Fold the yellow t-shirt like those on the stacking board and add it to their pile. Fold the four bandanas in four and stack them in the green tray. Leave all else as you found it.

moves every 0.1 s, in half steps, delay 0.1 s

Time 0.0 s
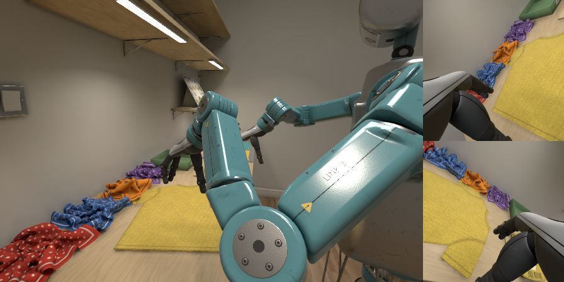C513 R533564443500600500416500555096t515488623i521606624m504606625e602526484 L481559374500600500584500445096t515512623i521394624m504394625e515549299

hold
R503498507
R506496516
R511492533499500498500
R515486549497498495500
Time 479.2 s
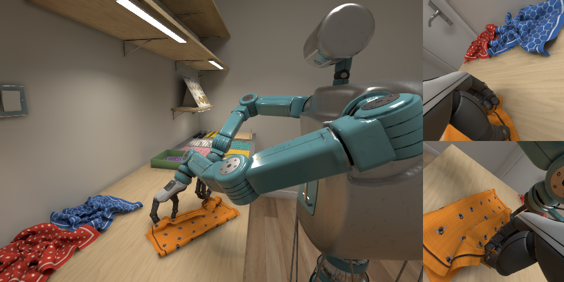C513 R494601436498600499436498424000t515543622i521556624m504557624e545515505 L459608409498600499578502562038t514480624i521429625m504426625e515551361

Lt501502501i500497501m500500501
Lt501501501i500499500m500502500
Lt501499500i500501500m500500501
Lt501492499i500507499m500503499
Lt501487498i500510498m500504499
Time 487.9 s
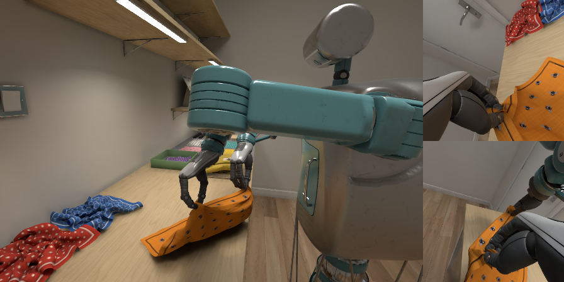C513 R526573401516596478432494427000t515544622i521558625m504556624e541509500 L490572370515597478581501559000t516459623i521445624m504443624e501505326

Rm500499500
hold
R500500502 L498500501
R495500505i500493497 L493500504e501490506
R487502509501500502500 L487502509502500500500e501488513
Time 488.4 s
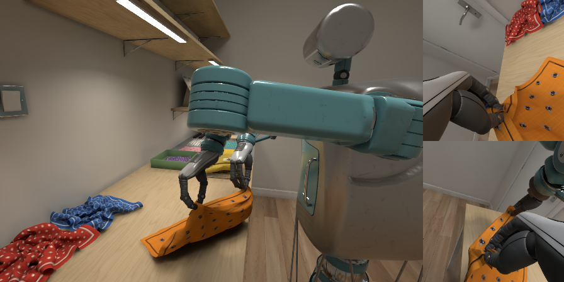C513 R526573401516596478432494427000t515544622i521558625m504556624e541509500 L489572371515596479581501559000t516459623i521445624m504443624e501506326

R481502512503500503500 L480502514503500503500
R475504517505500503500 L473502518505500505500
R470506522505500503500 L468506521505500505500
R468508523505500505500 L465508525505500505500
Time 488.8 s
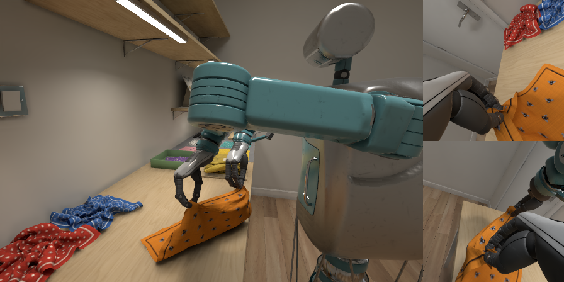C513 R521573404514597481432495427000t516544622i521558625m504557624e541508501 L485573374513597481580501559000t516459623i521445624m504443624e501504328

R465508525507500506500 L467510527505500505500
R467512525507500506500e503488503 L468512529507500506500
R469514526507500506500e503490503 L468514529507500506500
R471516528507500506500e503496503 L470516530507500506500
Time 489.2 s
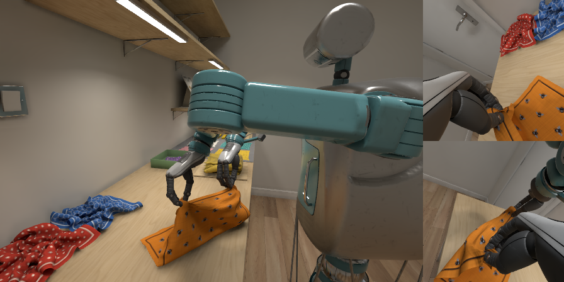C513 R514575409510598485432495427000t516544622i521558625m504557624e542506502 L478575380510598485580501560000t516459623i521445624m504443624e501506332

R474518531507500506500e506500508 L475518529507500506500
R476522531505500505500e506504508 L477522529507500506500
R479524530505500505500 L477524529505500505500
R477528527505500503500 L477528527505500505500
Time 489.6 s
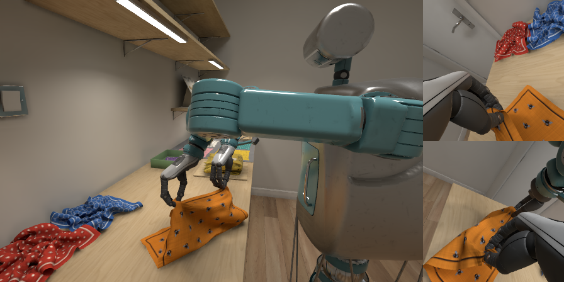C513 R509579415506599488432496426000t516544622i521558625m504557624e544506503 L473579385507599489580502560000t516459623i521445624m504443624e501509337

R479530526505500503500 L479530526505502505500
R480532524505500505500 L480532522507502506500
R482534523507500506500 L483534521507500504500
R483536521507502504500 L483536519505500503500
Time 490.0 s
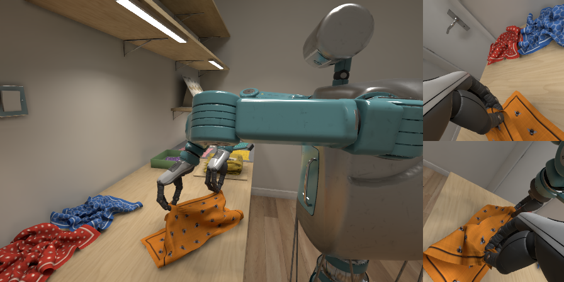C513 R504586421503600493433496426000t516544622i521558625m504557624e544508504 L468586391503600493581502559000t516459623i521445624m504443624e501514342

R486538517505500503500 L485538519505500505500e503520521
R486540515503500505500 L486540515505500505500e504520519
R489542514503500505500 L489540514
R491544510503500503500 L491542510503500503500
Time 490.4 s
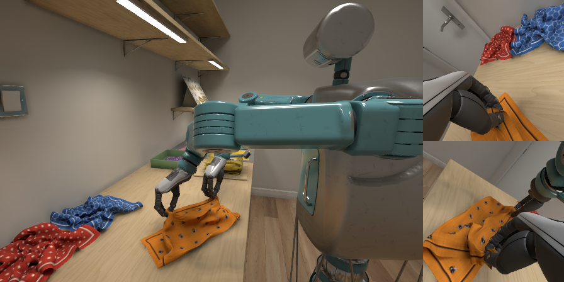C513 R501594425500600496432497426000t516544622i521558625m504557624e544513504 L465594395500600496580502560000t516459623i521445624m504443624e501519346

R494544507503500503500 L494544507503500503500
R497540503 L497542503503500503500
R500536502 L500538500
R500528498 L500530498
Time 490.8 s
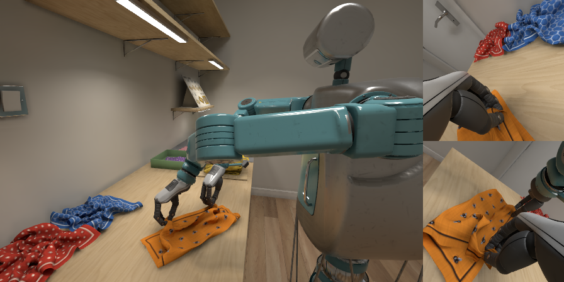C513 R500603426498600498432497426000t516544622i521558625m504557624e543520503 L464603397499600498580502560000t516459623i521445624m504443624e502525348

R500520498 L500520498
R502512499 L500512498
hold
hold
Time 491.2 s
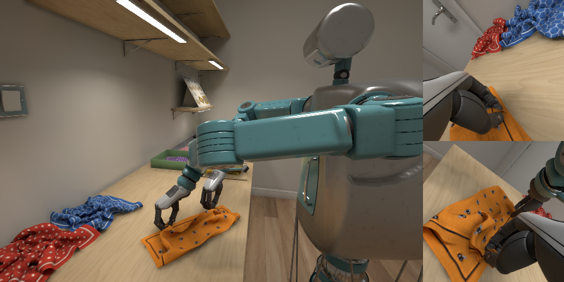C513 R500607426498600498432497426000t516544622i521558625m504557624e543524503 L464607396499600498580502560000t516459623i521445624m504443624e503528349

hold
R500502500
L500500500
R500504500 L500502500
hold
R502504500 L498502500t501493498
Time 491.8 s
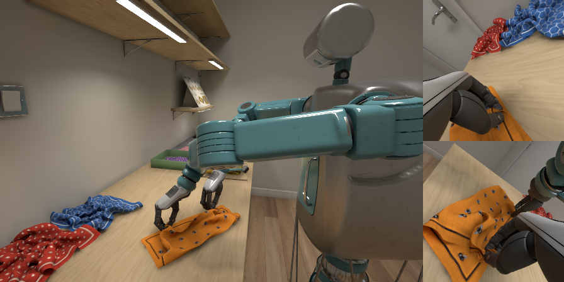C513 R500607426498600498432497426000t515544622i521558625m504557624e543524503 L464607396499600498580502560000t516459623i521445624m504443624e503528348

R501502502 L497502497t500494499i500504499m500501500
R503502505t501504498i500494498 L495500497t500496499i500503499
R505502505t500499500i500497499m500501500 L493498494t500501500i500499500m500499501
R505504505t500491502i500502500m500504501 L493496494t500508501i500493501m500495501
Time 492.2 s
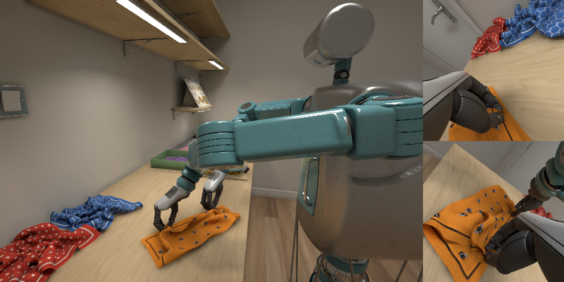C513 R500607426498600498432497426000t516543622i521558625m504557624e544525503 L463607396499600498580502560000t515460623i521446624m504443624e503528348

R505504505t500490502i500503500m500505501 Lt500509501i500491501m500494501
Rt500487502i500507501m500506501 L495498497t500508501
R503504503t500489501 L495500497t500507500i500494500m500494500
R503504505t500489501i500505501m500505500 L493500496m500496500
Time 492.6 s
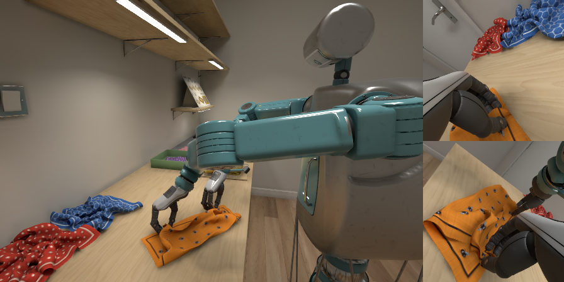C513 R501608427498600498432497426014t515533624i521562625m504562625e545525504 L462607395499600498580502560017t515469625i521437625m504438625e502528348

R505502505t500490501i500503500 L495500497t500506500i500494500m500494500
R505502505t500488501i500505500m500505500 L495500497t500503500i500497500m500497500
R505504505t500490501 L495500497t500506500i500494500m500494500
R505504505t500489500i500505500m500505500 L495500497t500504500i500496500m500496500
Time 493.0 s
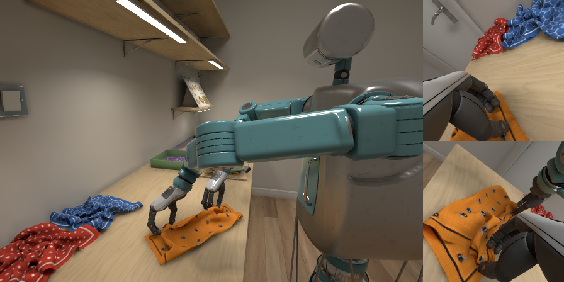C513 R502608428498600498432497426026t515526624i521566625m504566625e545525505 L461607394499600498580502560027t515474624i521432625m504432625e502528347

R504504507i500503500m500503500 L495500497t500506500i500494500m500494500
R504504507t500490500i500504500m500504500 L495500497
R503502505m500503500 L495500497t500506500i500494500m500494500
R503502505t500492500i500504500m500505500 L495500497t500504500i500497500m500496500
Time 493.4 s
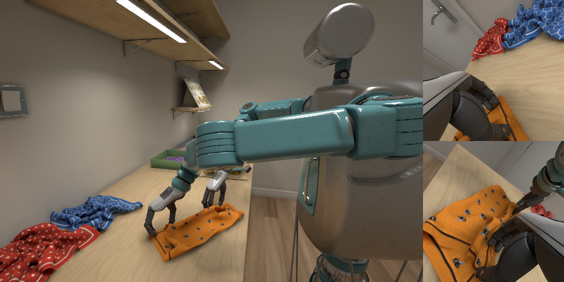C513 R503608429498600498432497426040t515517624i521572625m504572625e546525505 L460607393499600498580502560040t515480624i521426625m504426625e502528347

R505502505 L493500494t500506500i500494500m500494500
R505504505t500493500i500505500m500505500 L493500494t500504500i500497500m500497500
R503502505t500495500m500503500 L495500497t500506500i500494500m500494500
R503502505t500494500i500505500m500504500 L495500497t500504500i500497500m500497500
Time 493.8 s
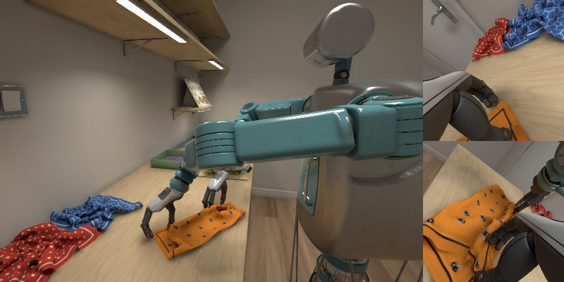C513 R504608430498600498432497426049t515512624i521575625m504576625e547525506 L459607392499600498580502560050t515486624i521421625m504420625e502528346

R503504505t500496500 L495500497t500506500i500494500m500494500
R503502505 L495500497
Rt500499501
Rt500500501
